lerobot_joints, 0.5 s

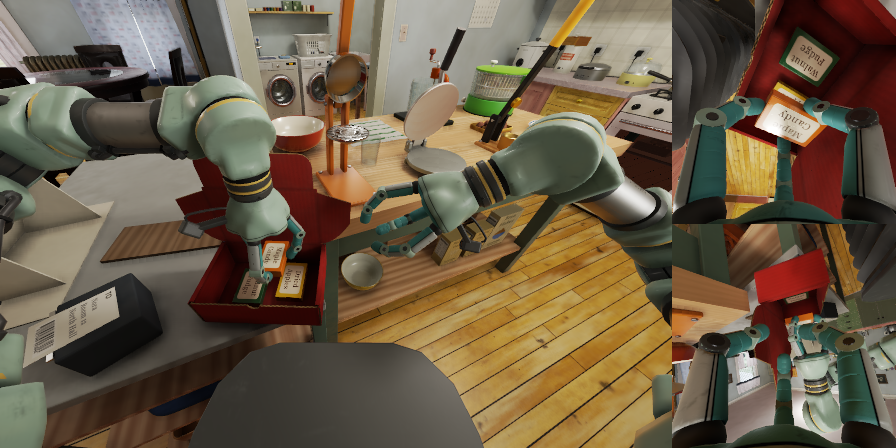R joints 79 52 -51 131 -96 77 109, 384 -71 1020, 11 77 -62, -66 52 53, 39, tips 0 -28 147, 24 14 147, -24 14 147. L joints 112 34 -90 124 -103 110 113, 369 118 960, -1 1 -100, 52 85 0, 51, tips 0 34 146, 28 -16 146, -29 -17 146. Torso joints 243. Base. Head 0 42. Camera 109 -1 1285, 74 0 -67, 0 -100 0
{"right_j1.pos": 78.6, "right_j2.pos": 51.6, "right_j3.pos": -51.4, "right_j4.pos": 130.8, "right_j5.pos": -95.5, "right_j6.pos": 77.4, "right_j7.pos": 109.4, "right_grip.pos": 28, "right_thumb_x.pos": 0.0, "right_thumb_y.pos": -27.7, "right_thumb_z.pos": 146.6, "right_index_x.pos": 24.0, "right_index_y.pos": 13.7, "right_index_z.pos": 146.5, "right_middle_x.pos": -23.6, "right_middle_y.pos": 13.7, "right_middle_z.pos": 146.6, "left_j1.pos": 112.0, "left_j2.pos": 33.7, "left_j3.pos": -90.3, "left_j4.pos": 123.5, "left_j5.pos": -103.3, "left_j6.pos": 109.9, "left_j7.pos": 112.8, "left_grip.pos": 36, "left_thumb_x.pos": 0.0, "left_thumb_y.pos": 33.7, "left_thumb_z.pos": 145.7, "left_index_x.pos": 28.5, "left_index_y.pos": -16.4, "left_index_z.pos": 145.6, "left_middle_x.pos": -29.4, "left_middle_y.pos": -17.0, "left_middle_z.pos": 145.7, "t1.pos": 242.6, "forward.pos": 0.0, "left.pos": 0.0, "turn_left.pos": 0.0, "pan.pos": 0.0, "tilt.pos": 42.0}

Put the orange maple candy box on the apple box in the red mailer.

{"right_j1.pos": 78.6, "right_j2.pos": 51.7, "right_j3.pos": -51.4, "right_j4.pos": 130.8, "right_j5.pos": -95.5, "right_j6.pos": 77.3, "right_j7.pos": 109.4, "right_grip.pos": 28, "right_thumb_x.pos": 0.0, "right_thumb_y.pos": -27.8, "right_thumb_z.pos": 146.6, "right_index_x.pos": 24.3, "right_index_y.pos": 14.0, "right_index_z.pos": 146.6, "right_middle_x.pos": -23.9, "right_middle_y.pos": 14.0, "right_middle_z.pos": 146.7, "left_j1.pos": 111.3, "left_j2.pos": 30.5, "left_j3.pos": -89.8, "left_j4.pos": 121.6, "left_j5.pos": -103.6, "left_j6.pos": 109.3, "left_j7.pos": 113.7, "left_grip.pos": 25, "left_thumb_x.pos": 0.0, "left_thumb_y.pos": 24.4, "left_thumb_z.pos": 142.9, "left_index_x.pos": 17.6, "left_index_y.pos": -9.6, "left_index_z.pos": 141.7, "left_middle_x.pos": -17.3, "left_middle_y.pos": -10.0, "left_middle_z.pos": 141.5, "t1.pos": 242.6, "forward.pos": -0.1, "left.pos": 0.1, "turn_left.pos": 0.0, "pan.pos": 0.1, "tilt.pos": 42.0}
